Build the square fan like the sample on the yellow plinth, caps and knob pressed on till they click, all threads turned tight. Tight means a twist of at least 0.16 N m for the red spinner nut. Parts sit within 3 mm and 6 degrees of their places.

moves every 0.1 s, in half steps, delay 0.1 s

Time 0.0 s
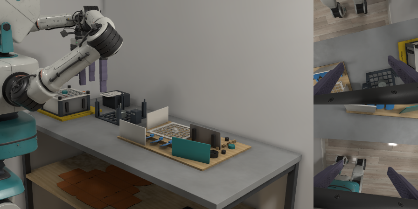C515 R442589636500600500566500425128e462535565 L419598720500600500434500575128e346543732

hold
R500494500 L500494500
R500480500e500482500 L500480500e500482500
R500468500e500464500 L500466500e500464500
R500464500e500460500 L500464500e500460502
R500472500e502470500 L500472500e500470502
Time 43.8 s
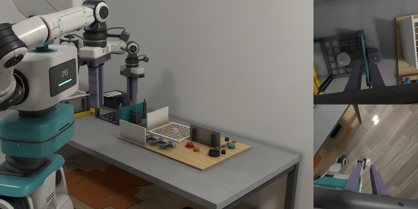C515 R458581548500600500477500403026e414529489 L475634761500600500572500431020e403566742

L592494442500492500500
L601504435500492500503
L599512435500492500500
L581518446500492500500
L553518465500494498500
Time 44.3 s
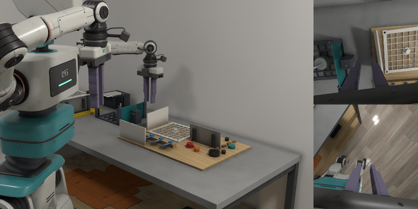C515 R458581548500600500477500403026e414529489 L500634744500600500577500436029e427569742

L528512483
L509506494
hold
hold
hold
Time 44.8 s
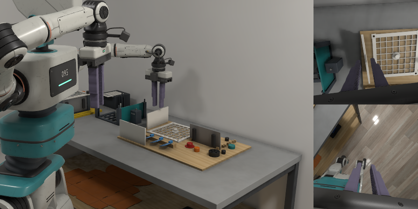C515 R458581548500600500477500403026e414529489 L505636741500600500578500437029e429570742

L500518500
L500536498
L500538498
L500530500
L500516500
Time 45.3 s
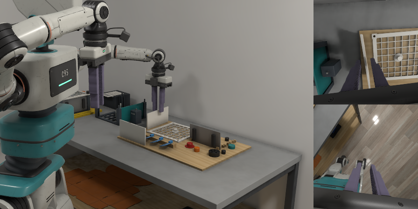C515 R458581548500600500477500403026e414530489 L505644741500600500578500437029e430570742

L500504500500498500500
L500500500
L500500500500500500471
hold
hold
hold
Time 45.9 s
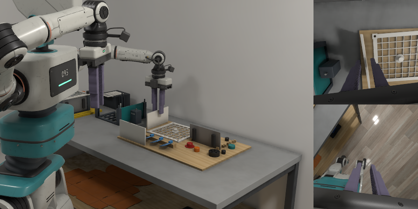C515 R458581548500600500477500403026e414530489 L505644741500600500578500438019e430570742

hold
hold
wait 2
L500486500
L500468500
L500438500
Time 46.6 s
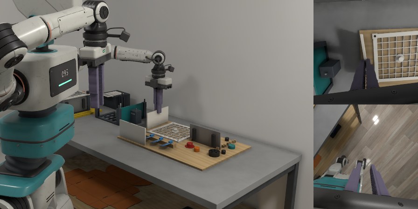C515 R458581548500600500477500403026e414530489 L505642741500600500578500438004e430570742

L500412500
L500402500
L497406504500496502500
L485428524500480502500
L469452549500460500500
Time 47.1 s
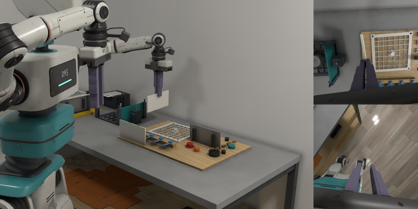C515 R458581548500600500477500403026e414529489 L504619742500600500580500440004e431569741

L451472576500440500500e466498508
L440486593502426500500e460504509
L437494598502422500500e460500505
L437500598500420500500e463494503
L437506598500420500500e469496502
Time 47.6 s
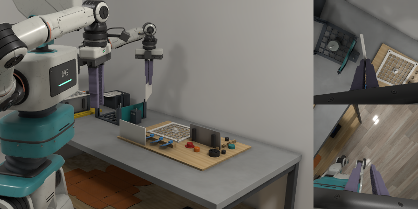C515 R458581548500600500477500403026e414530489 L490613765500600500600500499004e421569743

L437508598502422500500e479500502
L440514595502424502500
L443518587502430502500
L460520564504450501500
L477518538504470501500
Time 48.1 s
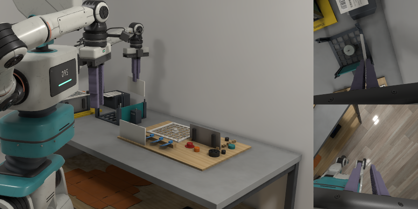C515 R458581548500600500477500403026e414529489 L474617790500600499576501565004e418568743

L491510517502486500500
hold
hold
L502512500500502500500
L502522500
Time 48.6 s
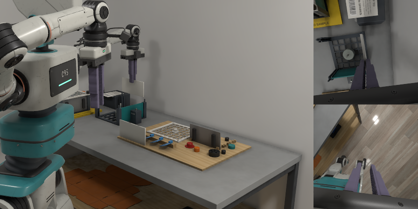C515 R458581548500600500477500403026e414529489 L472619793500600501570500572004e418568743

L500526500
L500524500
L500518498
L500512500
L500506500
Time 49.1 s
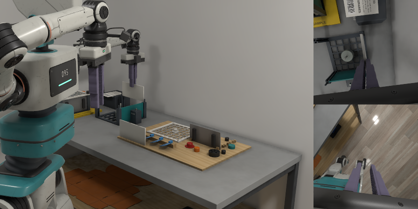C515 R458581548500600500477500403026e414529489 L472625793500600500570500571004e416569743

hold
hold
L500514500
L500532500
L500548500
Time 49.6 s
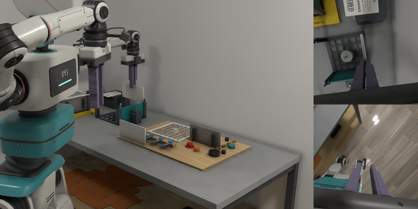C515 R458581548500600500477500403026e414529489 L472628793500600500570500571004e416569743

L500560500
L500562500e498512502
L500556500e502514502
L502538500
L500522500
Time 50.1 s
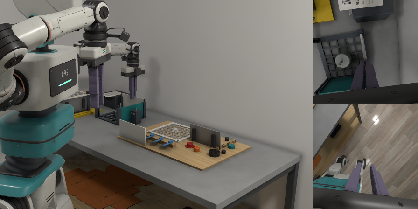C515 R458581548500600500477500403026e414530489 L472644793500600500570500571004e416571743

L500510500
hold
hold
L500502500500500500516
hold
hold
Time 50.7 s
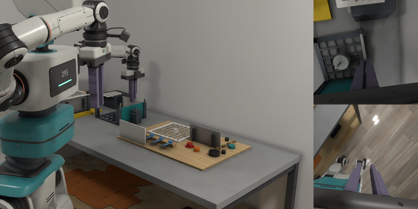C515 R458581548500600500477500403026e414530489 L472645793500600501570500571004e416571743

hold
hold
hold
L500496500
L500486500
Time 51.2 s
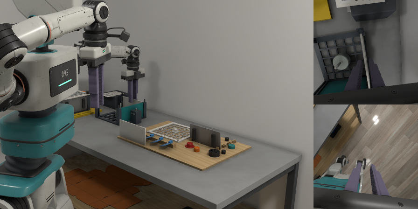C515 R458581548500600500477500403026e414530489 L472645793500600500570500571020e416571743

L498472500
L498454500500502500500
L499442494500506500500
L502448466500528500500
L503462438500552500503
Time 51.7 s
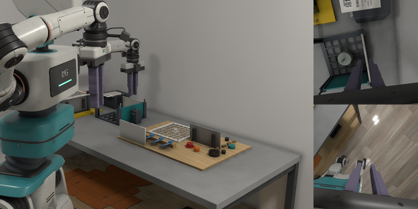C515 R458581548500600500477500403026e414530489 L472633790500600501577499564020e413569743

L505474420500568500500e456500498
L504484409498578502500e462508497
L505492405498582502500
L503496405498582500500
L504498403498582500500
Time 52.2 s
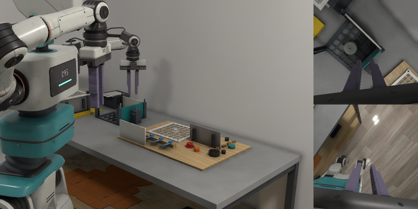C515 R458581548500600500477500403026e414529489 L473629766501600501600500498023e401569742

L505500403498582502500e486502497
L505502403498582502503e496506499
L505502403498580502500e498504500
L504504403498580500500e502504500
L505504405498580500500e510506502
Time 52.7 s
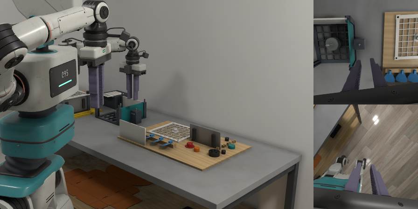C515 R458581548500600500477500403026e414530490 L474629739500600501569501428026e399570742

L505506405498580500500e516504503
L505508405498580502500e524502504
L505508405498580502500e534502504
L505508405498580502503e540502505
L505510405498580500500e544502504
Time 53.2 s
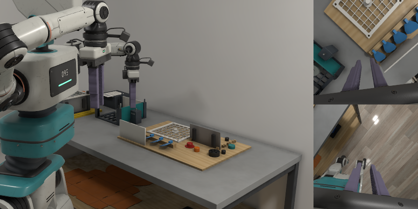C515 R458581548500600500477500403026e414530489 L475631713500600501499501400026e407571743

L505512405498580500504e552502503
L503514407498580502500
L504516413498574502500
L502520433498556500500
L502518458498536500500
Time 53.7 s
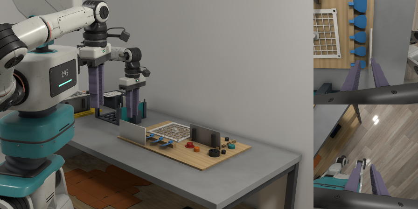C515 R458581548500600500477500403026e414530490 L476635690500600500435500424030e423571743

L501510482498516500500
hold
L500500500
hold
L500502500
L500518500
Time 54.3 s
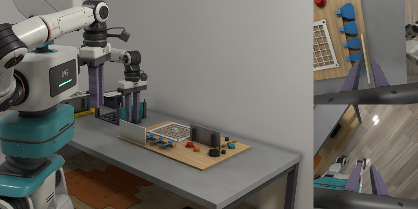C515 R458581548500600500477500403026e414530490 L476636687500600499430500429030e425571742

L500534500
L500536500
L500530498
L500518500
hold
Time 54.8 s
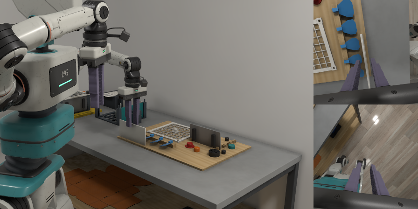C515 R458581548500600500477500403026e414530489 L476644687500600499430499429030e425571742

hold
L502498498500500500470
hold
L500500500
hold
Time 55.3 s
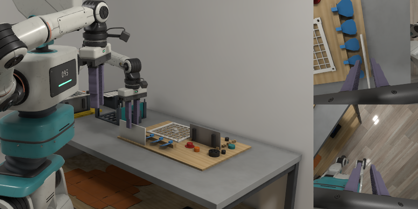C515 R458581548500600500477500403026e414530489 L477644687500600499430500429030e426571742

hold
hold
hold
hold
L500486500
L500468500
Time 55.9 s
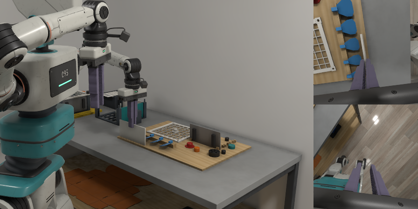C515 R458581548500600500477500403026e414530489 L476644687500600500430500429004e425571742

L500438500
L500414500
L500406500
L499412506500496500500
L490432533498486498500
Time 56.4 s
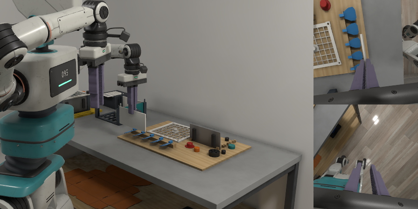C515 R458581548500600500477500403026e414530490 L477624687501600499430500429004e426571742

L480452563496472497500e437512509
L469466592497460495500e400516504
Re502498500 L464476609497452493500e373496495
L462482619497450493500e365466481
L462486621499448494500e376446469
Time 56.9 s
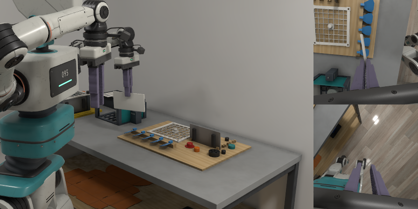C515 R458581548500600500477500403026e414530489 L469613710506600496458499409004e398569741

L464488621501448494500e402462468
L463490623503448496500
L461494623502448498500
L459498623502450500500
L459498623502448502500e485492491
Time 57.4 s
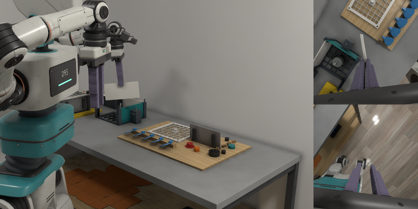C515 R458581548500600500477500403026e414530489 L459610743511599500506500400004e379563734

L459500623501448504500e504494501
L458504620499448508500
L458506620499448508500
L460510617499450508500
L464514607496454509500
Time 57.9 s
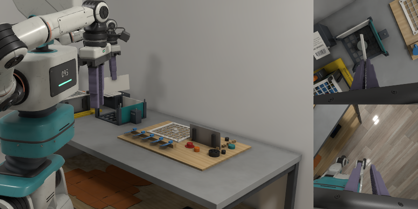C515 R458581548500600500477500403026e414530489 L447610777505600502553499415004e383560736

L475520581497466508500e547500519
L486526552499478504500e528512511
L496532524502490502500
L501532506
L502522498
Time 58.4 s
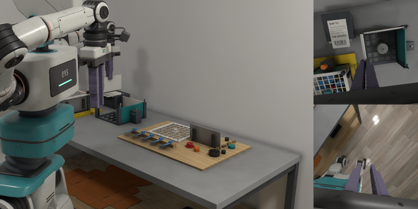C515 R458581548500600500477500403026e414530489 L441617793500600500571500430004e390561739

hold
hold
hold
L502510498
L502522498
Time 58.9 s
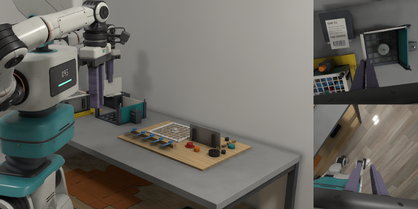C515 R458581548500600500477500403026e414530489 L441620793500600500571500430004e390562739

L502526500
L500522500500498500500
L500518500
L500512500
L500506500
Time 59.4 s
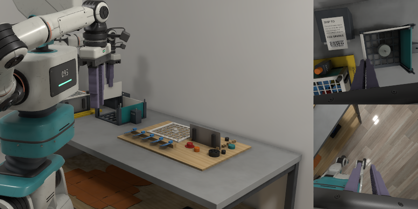C515 R458581548500600500477500403026e414530489 L442625793500600500572500430004e389563739

hold
hold
L500514500
L500532500
L502550500
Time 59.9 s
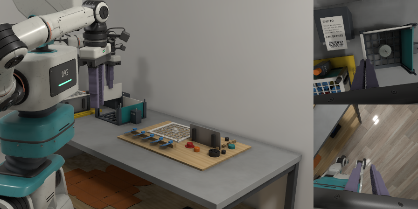C515 R458581548500600500477500403026e414530489 L442629793500600500572500430004e389564739

L500560500e498526502
L500562500
L500556500
L500538500
L500522500
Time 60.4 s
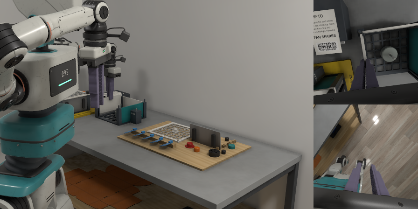C515 R458581548500600500477500403026e414530489 L442644793500600500572500430004e389569739

L500510500
hold
hold
L500500500500500500516
hold
hold
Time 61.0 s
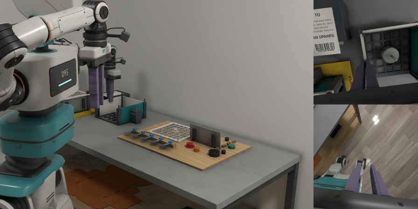C515 R458581548500600500477500403026e414530489 L442645793500600500572500430004e389569739

hold
hold
hold
L500498500
L500486500
L500470500
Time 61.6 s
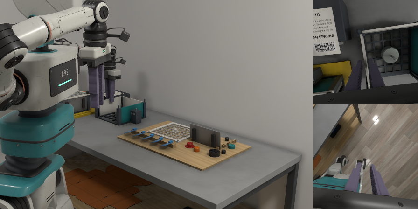C515 R458581548500600500477500403026e414530489 L442645793500600500572500430020e389569739

L502454498
L507444493500504500500
L530450469500512500500e502490500
L555464443500522500500e504496501
L577476423500530500500e515494505
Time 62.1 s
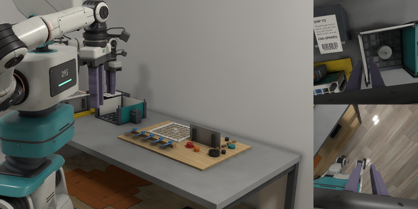C515 R458581548500600500477500403026e414530489 L446632788500600500567500426020e389566739

L588484410500536502503e529498509
L593492405500538502500
L593494405500538500500
L593496405500536500500
L593498405500536500500e567512512
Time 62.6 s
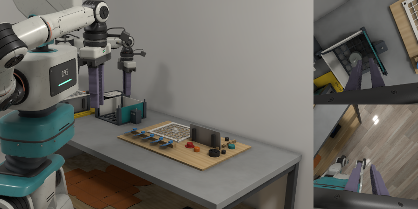C515 R458581548500600500477500403026e414529489 L470629763499600502538502407023e400565742

L595500405500538500500
L595500405500538500500
L593502405500536500500
L593504405500536500503
L593504405500538498500
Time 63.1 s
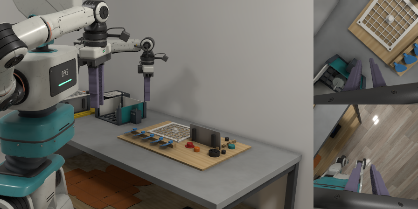C515 R458581548500600500477500403026e414530489 L496629737499600503503503400023e425569742

L595504405500538498504
L593506405500536498500
L592508407500536498500
L594508407500538498500
L595508405502538498500e601512437
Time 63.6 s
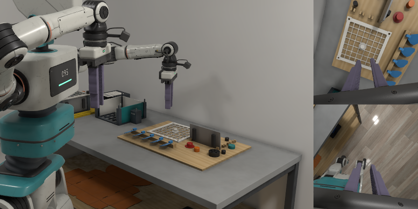C515 R458581548500600500477500403026e414529489 L522630710501600503468503405027e454575732

L593510403502538498503e597502428
L595510405500536498500e588506419
L592512409500536498500e581504411
L583518415501534496500e571502411
L562518438501524496500
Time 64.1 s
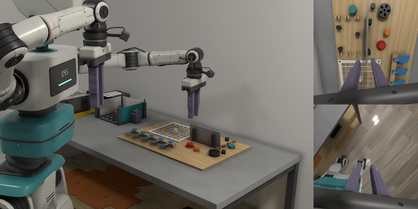C515 R458581548500600500477500403026e414530489 L547634684502600504437504423030e479576708

L537516464500514498500
L519510487500506498500
L507504497
hold
hold
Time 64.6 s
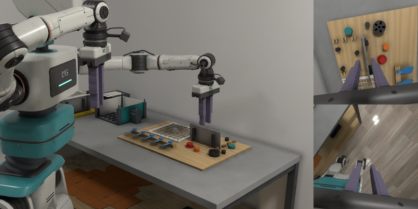C515 R458581548500600500477500403026e414530489 L555636677504600504430505429030e483576702

hold
hold
L500518498
L500536498
L500538498500502498500
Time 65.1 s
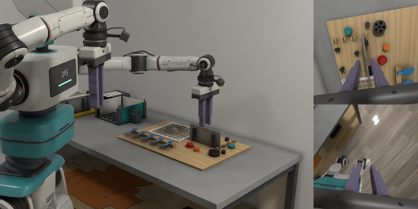C515 R458581548500600500477500403026e414530489 L555640677504600504430505429030e482578702

L500530500
L500516500498500500500
hold
hold
L500500500500500500470
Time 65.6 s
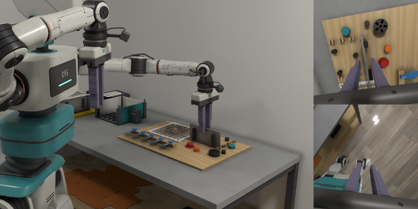C515 R458581548500600500477500403026e414530489 L555644677504600503430505429030e482580702

hold
hold
hold
hold
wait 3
L500486498
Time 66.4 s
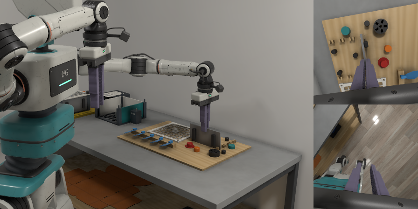C515 R458581548500600500477500403026e414530489 L555644677504600503430505429004e482580702

L500470500
L500450500
L493438505
L469442523
L441452544
